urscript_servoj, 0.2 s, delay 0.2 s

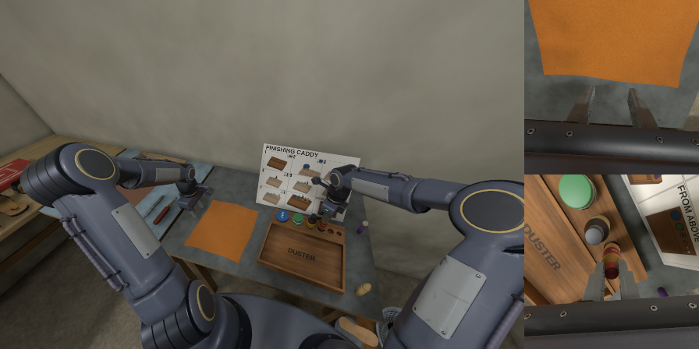R joints -5 39 13 93 -33 59 -29, 493 -118 120, 0 0 -100, 90 -44 0, 17. L joints 39 25 14 103 -32 49 -96, 404 414 82, 0 0 -100, -100 1 0, 43. Torso joints 501. Base. Camera 52 23 723, 70 20 -69, 27 -96 0
servoj([-0.0865, 0.6890, 0.2263, 1.6224, -0.5694, 1.0227, -0.4987]) # right
rq_move(216) # right
servoj([0.6730, 0.4339, 0.2381, 1.7918, -0.5636, 0.8471, -1.6815]) # left
rq_move(155) # left
set_torso([0.501])
set_base([0.000, 0.000, 0.0000])

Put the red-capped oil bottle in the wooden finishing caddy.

servoj([-0.0815, 0.7264, 0.2090, 1.6413, -0.5905, 0.9658, -0.4831]) # right
rq_move(230) # right
